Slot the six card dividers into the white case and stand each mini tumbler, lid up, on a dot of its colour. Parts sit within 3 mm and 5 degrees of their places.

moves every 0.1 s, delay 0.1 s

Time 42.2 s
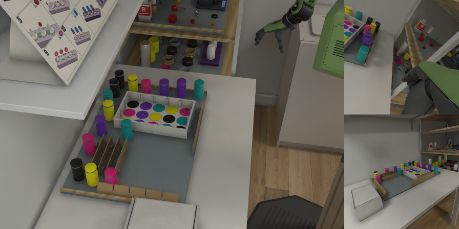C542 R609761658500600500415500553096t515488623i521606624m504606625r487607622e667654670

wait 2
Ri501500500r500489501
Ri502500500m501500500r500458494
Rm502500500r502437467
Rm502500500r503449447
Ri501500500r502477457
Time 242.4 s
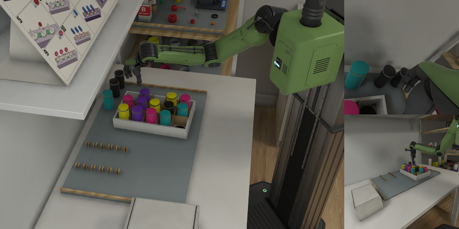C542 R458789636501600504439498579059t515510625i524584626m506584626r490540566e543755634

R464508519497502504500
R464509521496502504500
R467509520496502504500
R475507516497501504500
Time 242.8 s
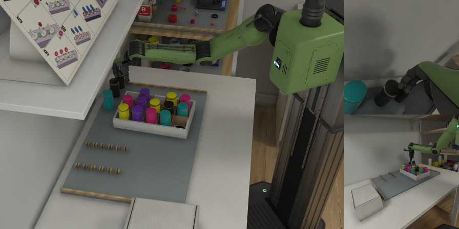C542 R445792642497600499441499581059t515510625i524584626m506584626r490540566e536751630

R483506512498501503500
R492503507
hold
R500499500500500501500
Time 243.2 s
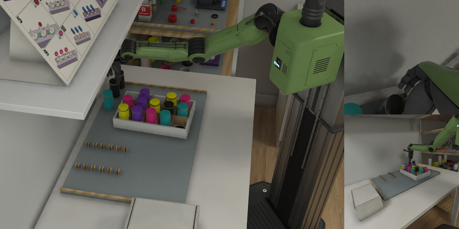C542 R437795647494600495442500581059t515510625i524584626m506584626r490540566e530746628

hold
R500501500t500504500i500496500m500496500
R500506501t500505500i500495500m500495500
R500512501500499500500i500495500m500495500
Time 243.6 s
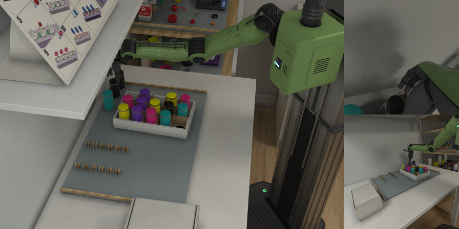C542 R437794647493600495442500581058t515511625i524583626m506583626r490540566e530746628

R500513500t500504500i500495500m500494500
R501512500500499500500t499504500i500495500m500494500
R500508500500499500500t499504500i500495500m500494500
R500505500t500504500i500494500m500494500
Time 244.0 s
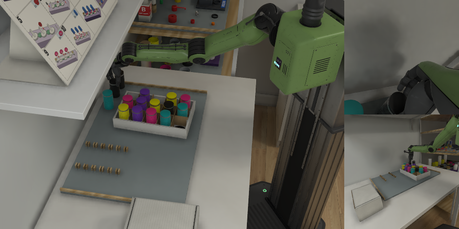C542 R437800647493600495441500581044t515516625i524575626m506575626r490540566e530747627

Rt500504500i500494500m500494500
Rt500499500i500497500m500499500
Rt500506499m500498499r500500499
Rt501512498i499497499m500496498r500500497
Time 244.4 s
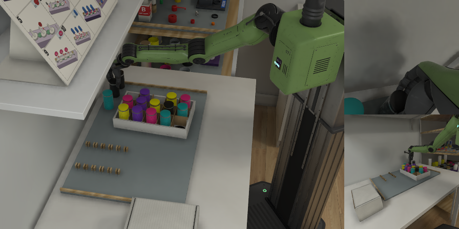C542 R437800647493600495440500580040t515516625i524572626m506571626r490540566e530747627

Rt501516497i499495498m500494497
Rt501514498i499494499m500494498r500500497
Rt501514498i499492499m500493498r500500497
R500498500
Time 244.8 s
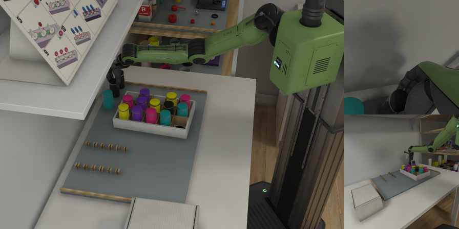C542 R437801647493600495440500580037t515519624i524572626m506571625r490540562e530747627

R500488499500501500500m500492498r500500497
R500476498501502500500
R503465495501503500500m500493498r500501497
R509461490501503500500
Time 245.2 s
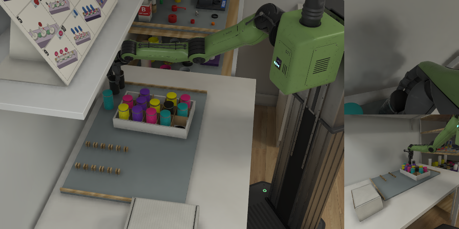C542 R437792646493600496443499582037t515519625i524571626m506571625r490541559e530746628

R518467482501503500500
R526478474501502500500r500501498
R533489470
R537496469
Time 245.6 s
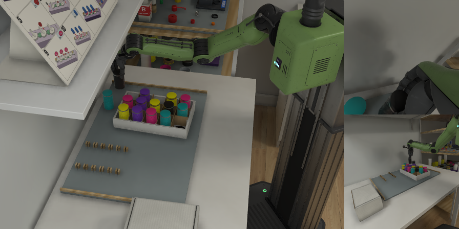C542 R447782637492600498445497584037t515519625i524571626m506571625r490542556e536751632

R534500473
R526501480
R514501489
R504501495
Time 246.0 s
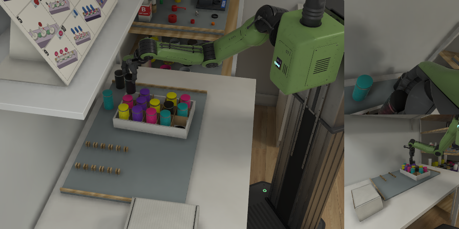C542 R458782629492600498445497583037t515519625i524571626m506571625r490542556e543756633

R500501498
hold
R500502499
R500511499498501500500
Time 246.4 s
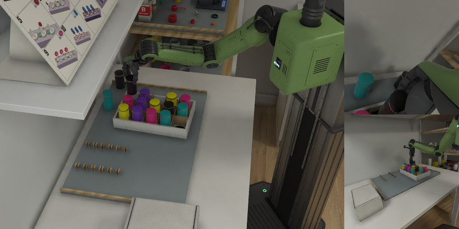C542 R458782628493600497445498583037t515519625i524571626m506571625r490542556e543756633

R499523499497502500500
R499531500497501500500
R500532500498498500500
R501526501
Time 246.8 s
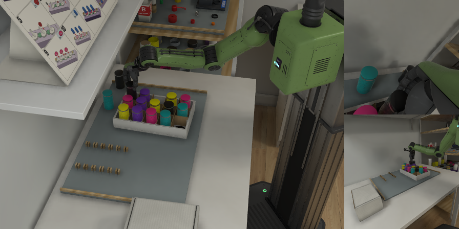C542 R458794628493600494445501584037t515519625i524571626m506571625r490542556e546759632

R501518501499498500500
R500509500
hold
hold
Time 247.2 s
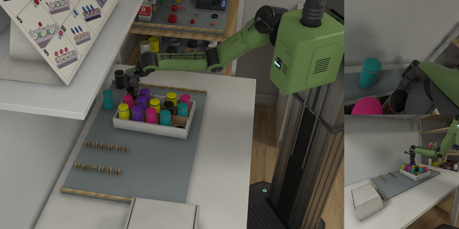C542 R458798628493600493444501583037t515519625i524571626m506571625r490542556e547760631

R500501500500500500500t501511498i499495499m500495499r500501500
Rt500504500i500498500m500498500r500501500
Rt500499500i500501500m500501500r500499500
Rt500498500i500502500m500502500r500499500
R500500500t500497500i500504500m500504500
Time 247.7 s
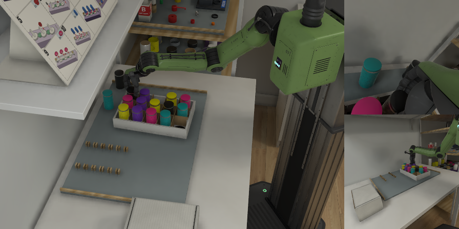C542 R458798629493600493444501583040t514517625i524572626m506572625r490542556e547760631

R500497499t500496500i500504500m500504500
R499485499500502500500t500491500i500511500m500511500r500499504
R497475500501503500500t501494500m500509500r500498506
R486477500500500501500t501497500r500499508
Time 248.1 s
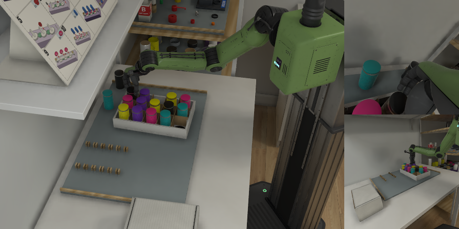C542 R458794628493600494446501584054t514511625i524580626m506580626r490541558e546760631

R473487500499497502500i500501500
R457501498498492503500r500500504
R448510497498488503500
R453512495498488504500
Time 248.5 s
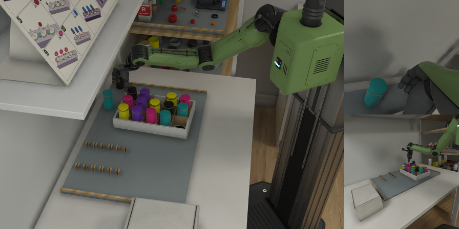C542 R444791628490599491439501580059t515510625i524584626m506583625r490540565e539755627

R464509494499490504500
R481505496499494503500
R494501499
R500500500500499501500
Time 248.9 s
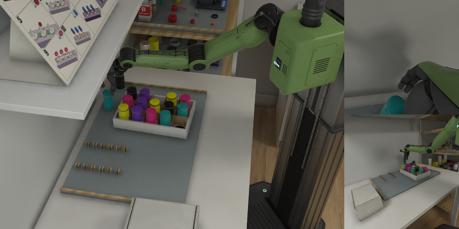C542 R432794626488599488430500572059t515510625i524583626m506583625r490540566e529749620

hold
hold
R500506501t500503500i500497500m500496500
R501512502t500504500m500495500
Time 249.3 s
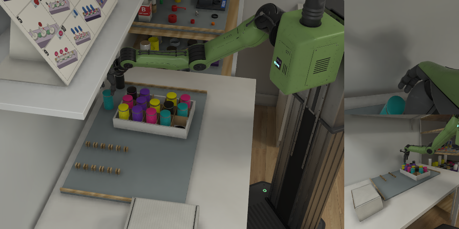C542 R432795626488599488430500571059t515510625i524583626m506583625r490540566e530750620

R501515501500499500500i500496500m500495500
R500513500t500504500i500495500m500495500
R500509500t500504500i500494500m500495500
R500504499500500500500t500504500i500494500m500495500
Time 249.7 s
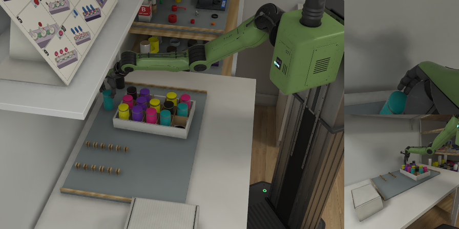C542 R432800627488599488429500571048t515514625i524578626m506577625r490540566e530750619

Rt500504500i500493500m500495500
R500500500t499505500i500493500m500495500
Ri500493500m500495500
Rt500503499i499497499m500499499
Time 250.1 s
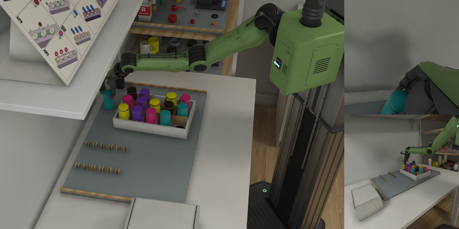C542 R432801627488598488429500571039t515517625i524571626m506572626r490540566e530750619

Rt501508498i499496498m500498498r500500499
Rt502514497i499494498m500496498r500500497
Rt502515498m500494499
R500497499i499492499m500494499r500500497
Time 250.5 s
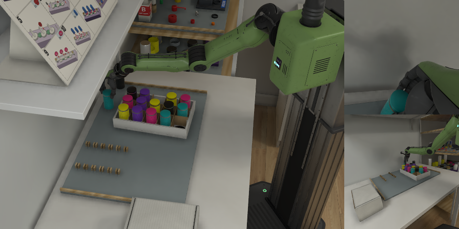C542 R432801627488598488429500571038t515518624i524571625m506571625r490540564e530750619

R501484500500501500500r500500497
R502469501501503501500t501513498i499491498
R510454502502505501500r500501497
R520447503502507502500
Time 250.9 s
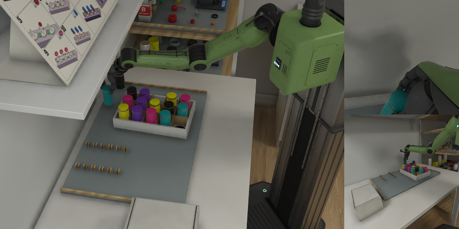C542 R433790627486599490432498573037t515518624i524570626m506571625r490541560e531750622

R533449502503508503500i499492498r500501497
R544458501503508503500
R553469497504507504500
R559478493503506504500r500501498
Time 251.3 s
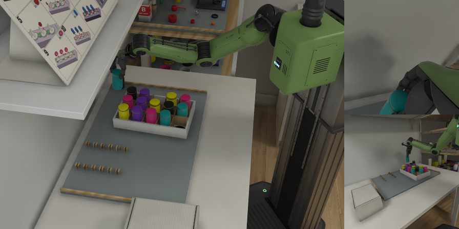C542 R450771627480598496441491580037t515518624i524570626m506571625r490541557e540753633

R563487490503505503500
R564494489502503503500
R562501489501502502500
R557507490500502500500
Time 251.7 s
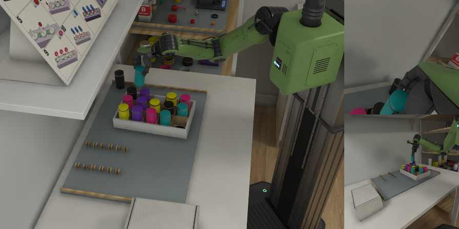C542 R476768623474597501446485583037t515518624i524570626m506571625r490542556e554756645

R542515493498503497500
R524524495496506494500
R509531498495508493500
R501532500495509493500
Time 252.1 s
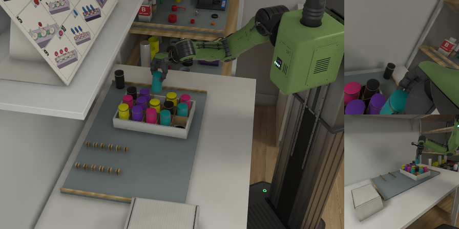C542 R488777622480598498452492587037t515518624i524570626m506571625r490542556e562760646

R499521500497506495500
hold
R500500500500500500500
hold
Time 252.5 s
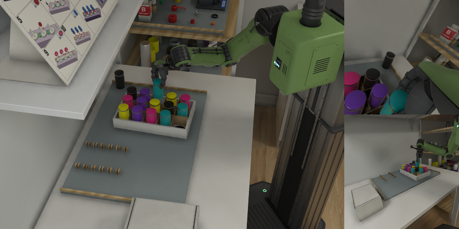C542 R488782622484599496456497590037t515518624i524570626m506571625r490542556e562762643

R500501500500499500500
R499506499500497499500t503513498r500501500
R499514498500494498500
R499525499500493498500
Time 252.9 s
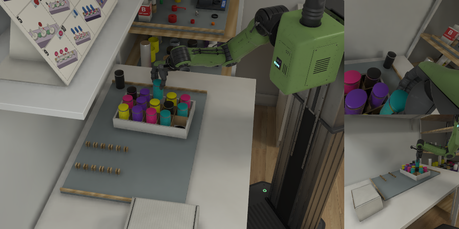C542 R488785621485599496452497588037t516518624i524570626m506571625r490543556e564762643

R500533501498494499500
R500531501498496500500
R500524501498497500500
R500513500t500514497
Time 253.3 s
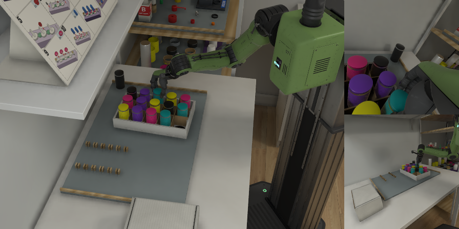C542 R488797622487599493446499584037t517518624i524570626m506571625r490543556e569764644

hold
hold
hold
R500499500t501507499i499496499m500497499
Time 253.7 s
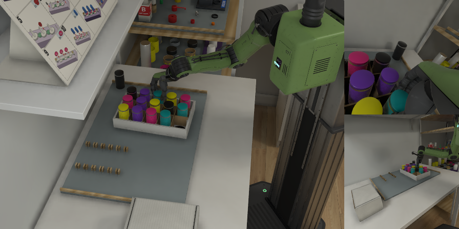C542 R488799622487599492446500584037t516518624i524570626m506571625r490543556e570764644

Rt501500500i500501500m500499500
Rt500499500i500502500m500502500
R500499500t500498500i500503500m500503500
R500498500t500497500i500504500m500504500
